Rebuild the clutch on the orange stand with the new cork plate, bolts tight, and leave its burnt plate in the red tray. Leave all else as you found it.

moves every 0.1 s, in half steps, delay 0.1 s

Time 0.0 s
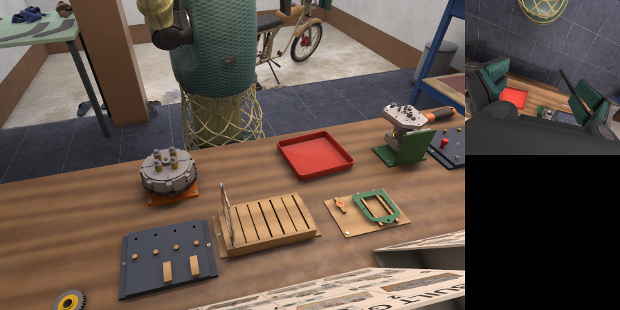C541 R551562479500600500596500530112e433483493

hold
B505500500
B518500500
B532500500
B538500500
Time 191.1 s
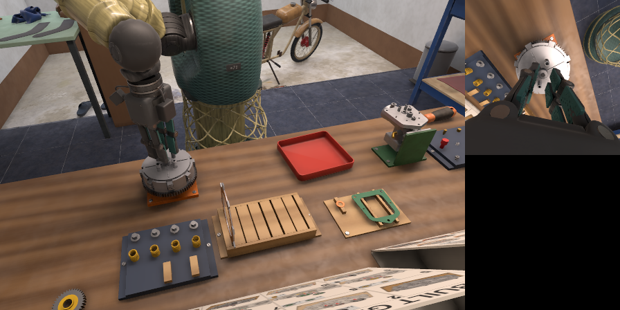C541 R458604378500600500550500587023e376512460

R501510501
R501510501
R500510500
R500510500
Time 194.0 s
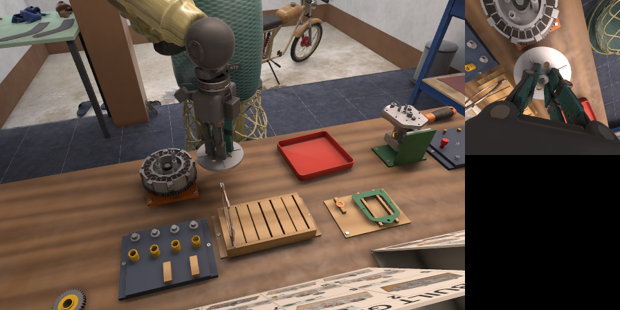C541 R491607380499600500550500587018e401508451

R506590500e513528473
R500570500e507524479
R499548501
R499522501
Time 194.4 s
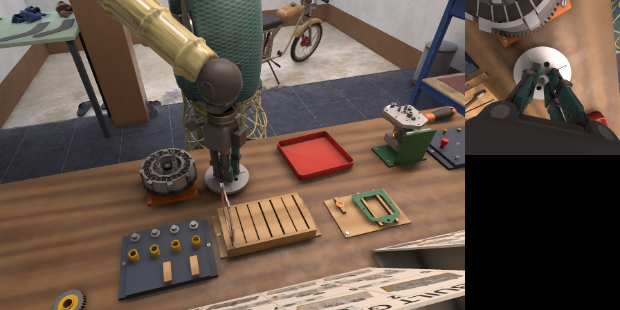C541 R493624380500600500550500587018e405513445

hold
hold
R500500500500500500510
R500500500500500500509
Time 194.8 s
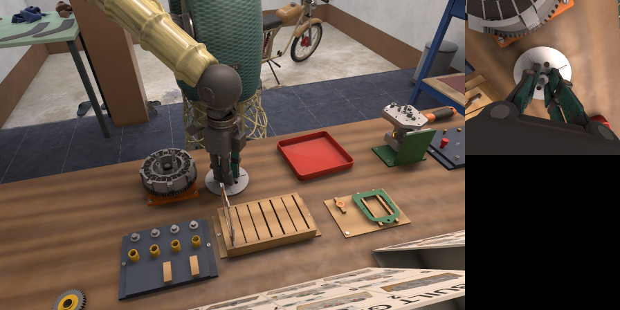C541 R492626380500600500550500587019e406514444

hold
hold
R501492501
R501464501
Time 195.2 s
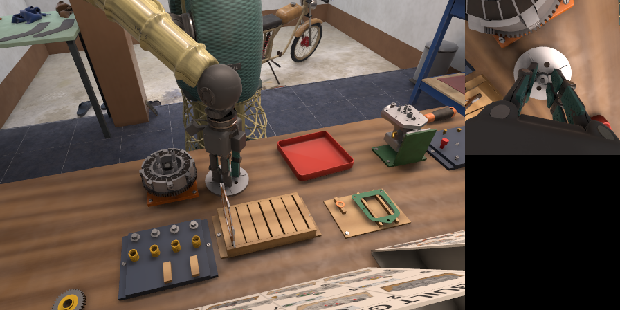C541 R492626380500600500550500587028e406514444

R501434501
R500420503e486478523
R494422503500492500492
R476434504500462500500
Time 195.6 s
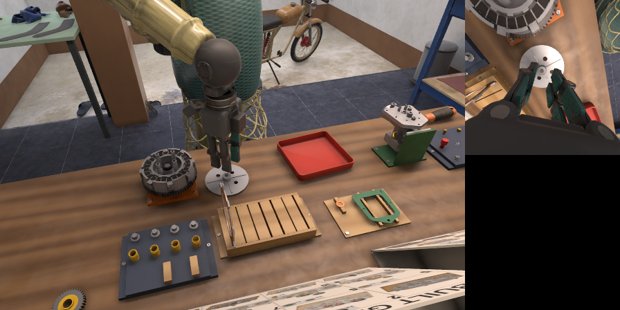C541 R492612380500600500549500587028e404510448

R458448511500430500500
R442470515500412500500e415534505
R443492514500410500500e418544500
R460520508501436501500e446538494
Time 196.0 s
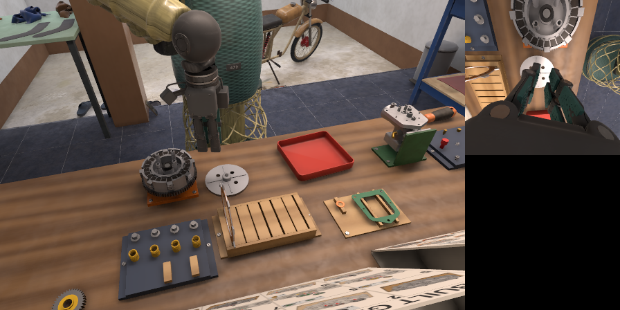C541 R482602383500600499498501600020e390513452

R480534506501464501500
R496526504
R499512501500496500500
hold
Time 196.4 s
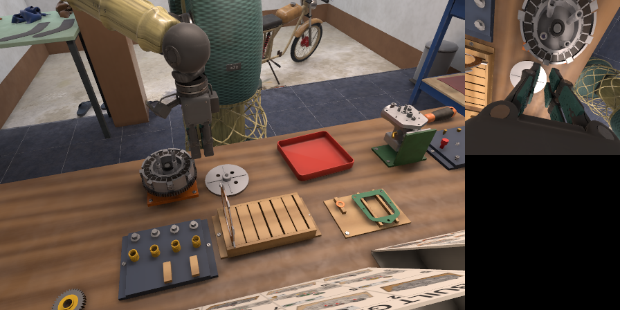C541 R478608384500600500474500597020e383519450

hold
hold
R504506501
R506514503
R504522501
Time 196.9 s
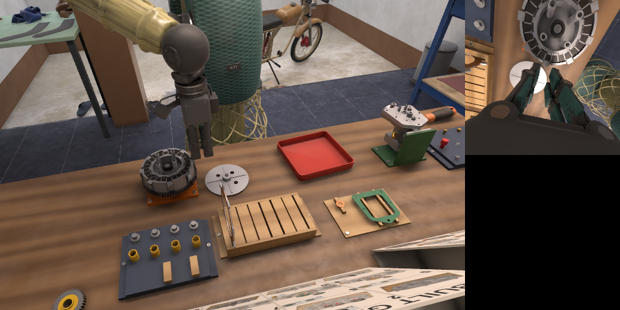C541 R478608384500600500474500597020e383519450

R501526501
R500520500
R500510500
hold
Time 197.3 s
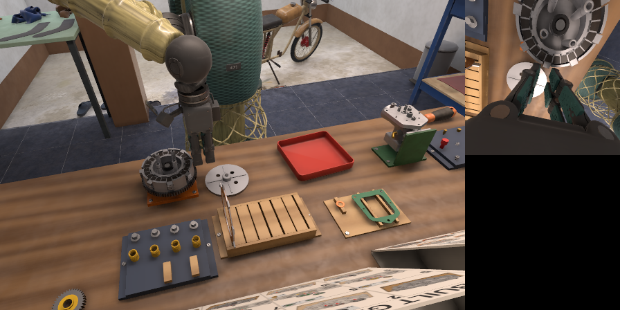C541 R479613384500600500474500597020e384520449

hold
hold
R500500500
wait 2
R500500500500500500480
hold
